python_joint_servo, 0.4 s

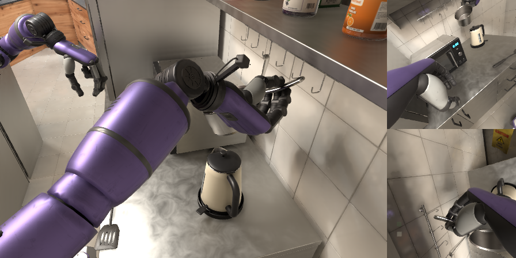R joints 112 28 -88 73 -116 52 11, 1134 -171 492, 84 53 9, 31 -34 -89, 6, tips 25 63 217, 36 95 218, 7 97 219, -22 97 214, -49 100 192. L joints 136 92 -100 136 97 -75 39, 518 451 251, 0 -18 -98, -98 21 -3, 46, tips 26 -46 218, 41 -118 220, 11 -118 220, -17 -71 116, -37 -68 104. Torso joints 403. Camera 728 -747 829, 20 78 -59, 97 -25 0
right.servo_j([1.952, 0.494, -1.540, 1.282, -2.016, 0.903, 0.192])
right.gripper.move(0.006)
right.move_thumb(0.025, 0.063, 0.217)
right.move_index(0.036, 0.095, 0.218)
right.move_middle(0.007, 0.097, 0.219)
right.move_ring(-0.022, 0.097, 0.214)
right.move_little(-0.049, 0.100, 0.192)
left.servo_j([2.379, 1.604, -1.741, 2.374, 1.694, -1.316, 0.677])
left.gripper.move(0.046)
left.move_thumb(0.026, -0.046, 0.218)
left.move_index(0.041, -0.118, 0.220)
left.move_middle(0.011, -0.118, 0.220)
left.move_ring(-0.017, -0.071, 0.116)
left.move_little(-0.037, -0.068, 0.104)
torso.move(0.403)

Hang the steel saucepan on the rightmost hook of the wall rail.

right.servo_j([1.946, 0.473, -1.530, 1.233, -1.978, 0.904, 0.160])
right.gripper.move(0.000)
right.move_thumb(0.029, 0.088, 0.209)
right.move_index(0.036, 0.086, 0.215)
right.move_middle(0.007, 0.090, 0.216)
right.move_ring(-0.021, 0.091, 0.211)
right.move_little(-0.048, 0.096, 0.190)
left.servo_j([2.378, 1.605, -1.742, 2.374, 1.694, -1.315, 0.677])
left.move_thumb(0.027, -0.046, 0.218)
left.move_ring(-0.017, -0.071, 0.115)
left.move_little(-0.037, -0.068, 0.105)
